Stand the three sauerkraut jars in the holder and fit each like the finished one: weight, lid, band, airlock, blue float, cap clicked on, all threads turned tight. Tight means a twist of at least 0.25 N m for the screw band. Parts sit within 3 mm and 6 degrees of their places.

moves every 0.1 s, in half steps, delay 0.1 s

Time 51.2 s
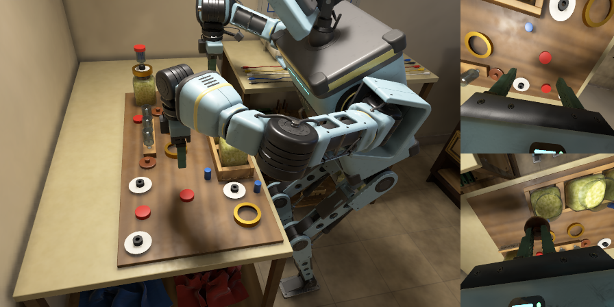C540 R495637507500600500521500402016e496601582 L475652421500600500523500403082e532600369

R535504471
R517520487
R505524497
R500520500
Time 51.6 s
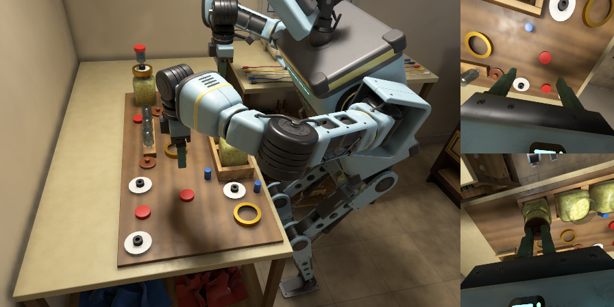C540 R500639503500600500521500402016e494602579 L475652421500600500523500403082e532600369

R498512499
hold
hold
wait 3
R500510500
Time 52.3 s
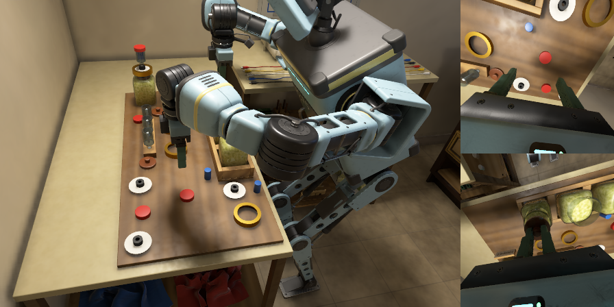C540 R500641503500600500521500402016e494603579 L475652421500600500523500403082e532600369

R498522499
R498536499
R498544499e500516506
R500544500
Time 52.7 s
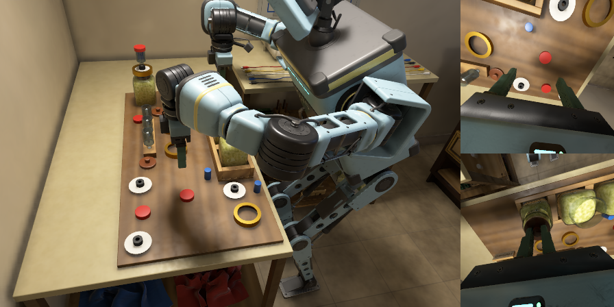C540 R500647503500600500521500402016e494606580 L475652421500600500523500403082e532600369

R500534500
R500522500
R500512500
hold
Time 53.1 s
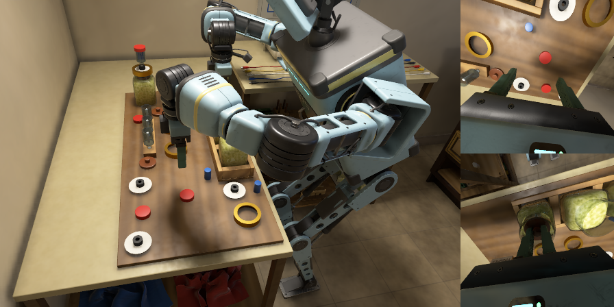C540 R500654503500600499521499402016e494609580 L475652421500600500523500403082e532600369

hold
R499500502
R499500502500500500510
R500500500500500500508
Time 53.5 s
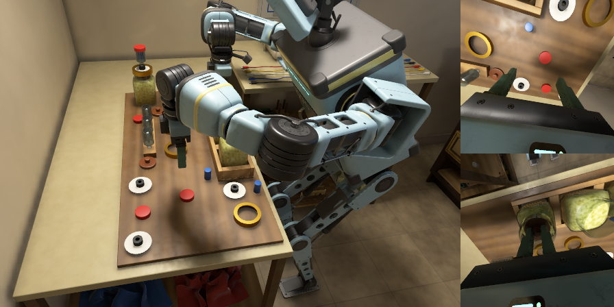C540 R500654503500600499521499402026e494609580 L475652421500600500523500403082e532600369

hold
hold
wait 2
R500480500
R497458501
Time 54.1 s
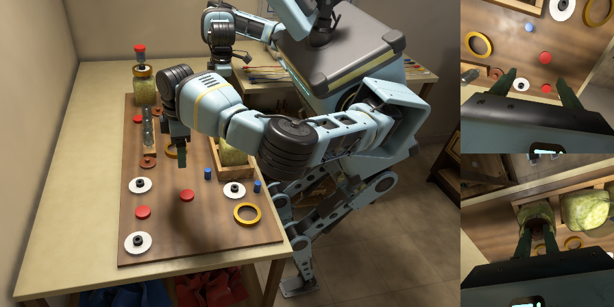C540 R500652503500600499521499402024e494608580 L475652421500600500523500403082e532600369

R490442505500504500500
R476442509500510500503
R448478517500516500500
R423518523500520500500
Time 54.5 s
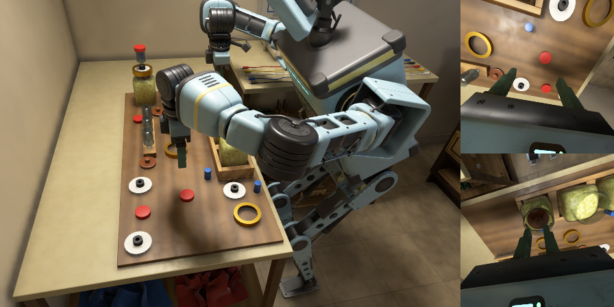C540 R494643505500600499514499401027e495604581 L475652421500600500523500403082e532600369

R414542527500520500500e506522519
R415546527500520500503
R416546525502522501500
R416546525502522501500
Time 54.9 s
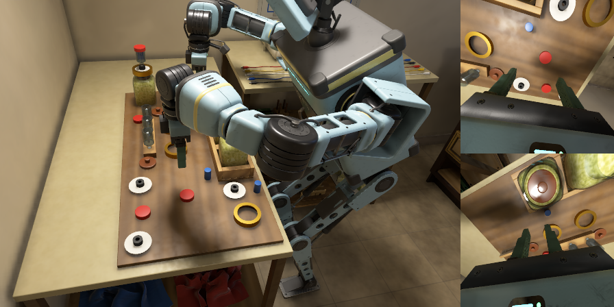C540 R475652511501600500498500400030e496610584 L475652421500600500523500403082e532600369

R416546525499520502500
R415546527499520502504
R415546527499520502500e493514489
R418546526499520502500
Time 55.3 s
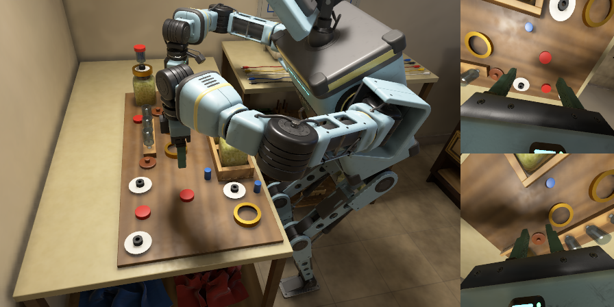C540 R456662517501600500483500402034e495614583 L475652421500600500523500403082e532600369

R423544523499518502500
R432544520500516500500
R451542514500512500500
R473538506499506502500
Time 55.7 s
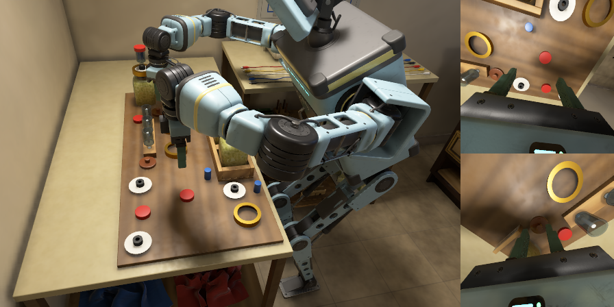C540 R442672521501600500471500404034e493618579 L475652421500600500523500403082e532600369

R489526501
R498516499
hold
R500502500
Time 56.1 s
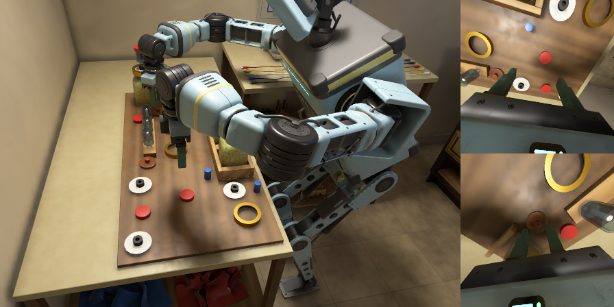C540 R441676521500600500470500405034e493620579 L475652421500600500523500403082e532600369

hold
R500500500
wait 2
R501516498
R501532498
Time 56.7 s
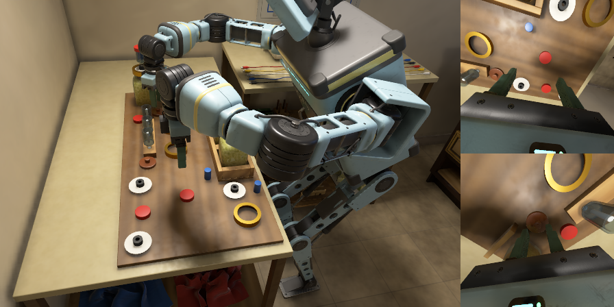C540 R441678521500600499470499405034e493621579 L475652421500600500523500403082e532600369

R501536498
R500528500e499504497
R502516501
hold
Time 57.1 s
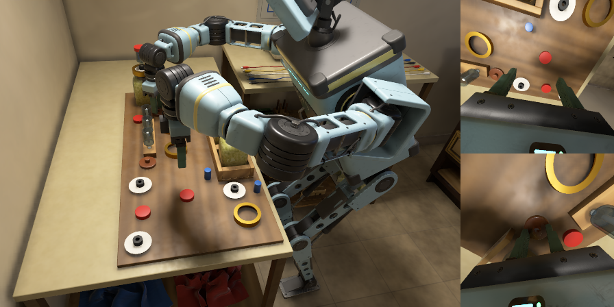C540 R441683521500600500470500405034e493623579 L475652421500600500523500403082e532600369

hold
R500500500502500501475
hold
hold
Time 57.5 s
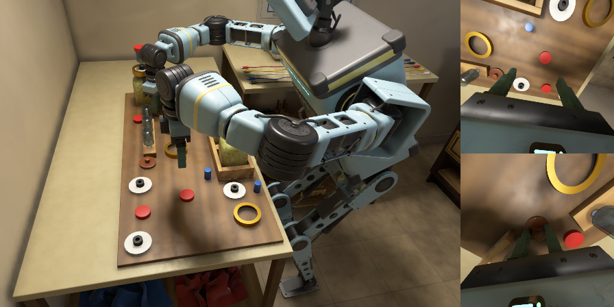C540 R441684521500600500470500405017e493623579 L475652421500600500523500403082e532600369

hold
hold
hold
R498482499
R501460498
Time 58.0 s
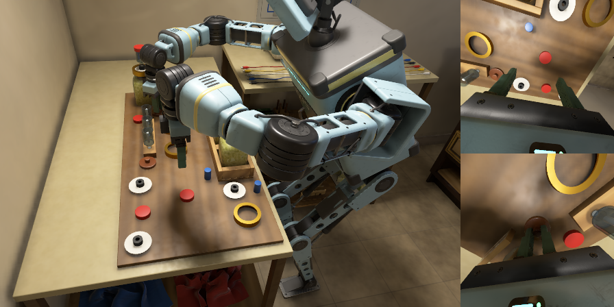C540 R441682521500600500470500405016e493622579 L475652421500600500523500403082e532600369

R505436497
R513422494
R533420477
R557430460
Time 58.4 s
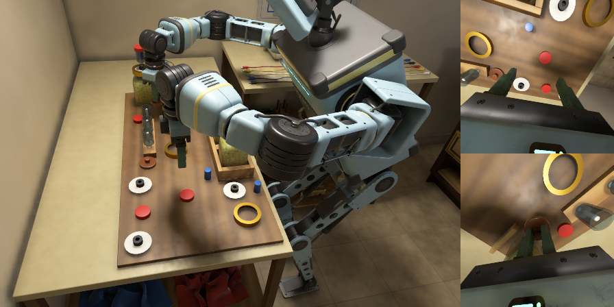C540 R446665517499600500470500405016e493616579 L475652421500600500523500403082e532600369

R571440450e501470498
R576448447499500497500e497472491
R579456444e494478485
R580462442e492480479
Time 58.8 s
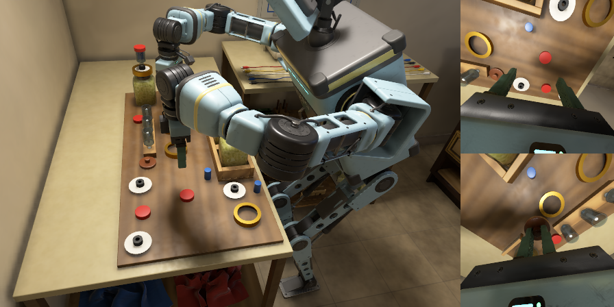C540 R461655507500600500470500405016e492610577 L475652421501600500523500403082e532601369

R582462443e490478472
R582462443e490474467
R581466444
R580460442
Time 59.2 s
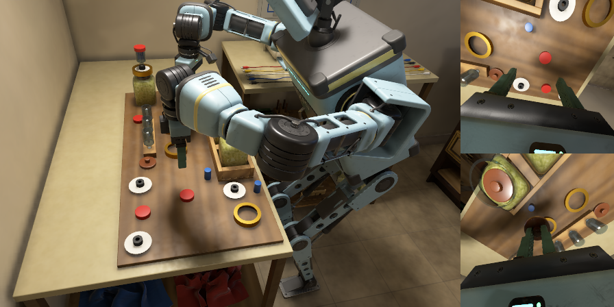C540 R479646495500600500470500405016e490605570 L475652421500600500523500403082e532600369

R582462441
R582466443
R577468445
R571474450
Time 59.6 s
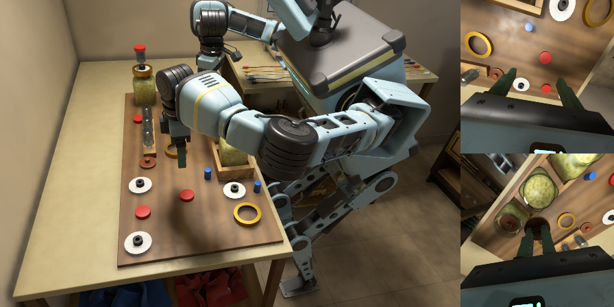C540 R497638482500600500470500405016e488599558 L475652421500600500523500403082e532600369

R557488460
R538502473
R519514487e501494485
R506522496e499504497
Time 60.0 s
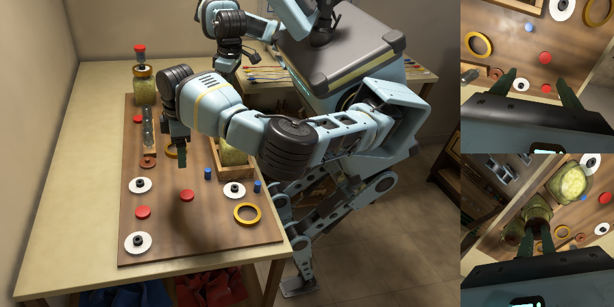C540 R506638476500600500470500405016e487596550 L475652421500600500523500403082e532600369

R500518500500500500500
R497514501
hold
hold
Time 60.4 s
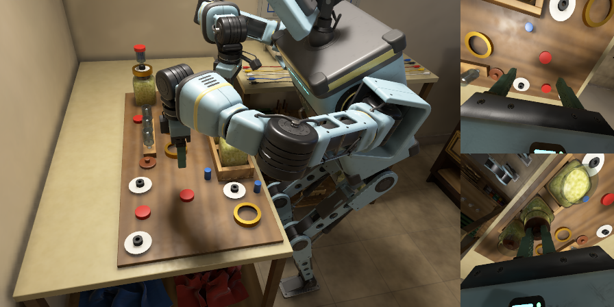C540 R506641476500600500470500405016e487598550 L475652421500600500523500403082e532600369

hold
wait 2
R503510499
R503522499
R500534500
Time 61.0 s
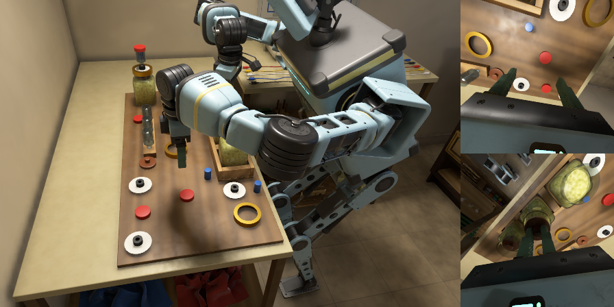C540 R506644476500600500470500405016e487599550 L475652421500600500523500403082e532600369

R499544502
R500542500
R500534500
R500524500
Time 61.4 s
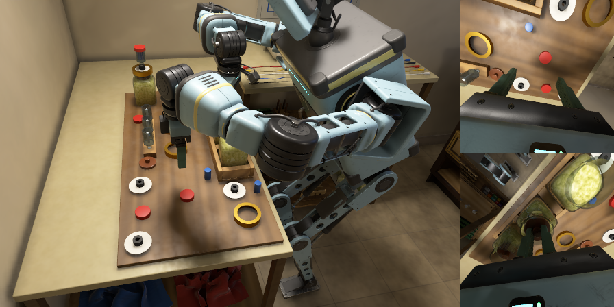C540 R506653476500600500470500405016e486604550 L475652421500600500523500403082e532600369

R500512500
R500504500
hold
hold
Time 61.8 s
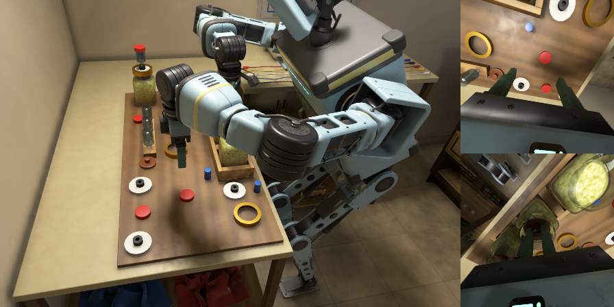C540 R506654476500600500470500405016e486605550 L475652421500600500523500403082e532600369

hold
hold
R498500499500500500510
R498500499500500500508
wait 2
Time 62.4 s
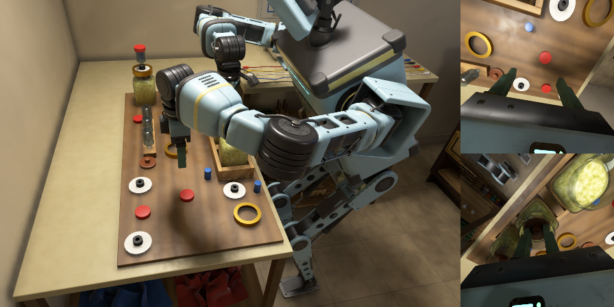C540 R506654476500600500470500405024e486605550 L475652421500600500523500403082e532600369

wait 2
R500476500 L486510510500488500494
R496452505500498500505 L474520523500474500487
R477446526500492500500 L467524531500466500500
R456454551500486500510 L464524532499464502493
